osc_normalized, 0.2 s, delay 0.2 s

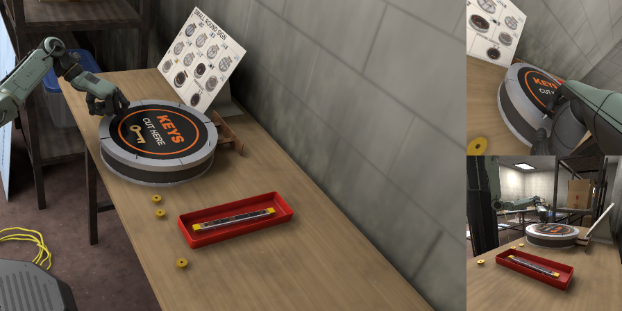R 467 139 75, 20 -16 -97, 71 -66 26, 26, tips 22 25 128, 22 88 130, 8 52 89, -13 48 79. Base. Camera 76 -1087 908, 48 65 -59, 86 -49 16

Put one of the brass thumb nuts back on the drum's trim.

[-0.001, 0.000, 0.134, 0.000, 0.000, 0.000, 0.54, 0.000, 0.000, 0.000, 0.000, 0.000, 0.000, 0.000, 0.000, 0.000, 0.000, 0.000, 0.000, 0.000, 0.000, 0.000]
